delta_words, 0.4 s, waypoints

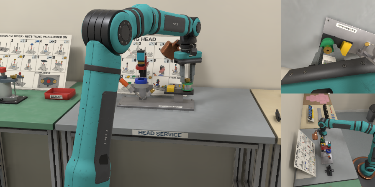R 201 354 1415, 1 100 -1, -93 0 -36, 33. Camera 468, 0 28 96, 100 0 0

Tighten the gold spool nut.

R right 1 ccw 63
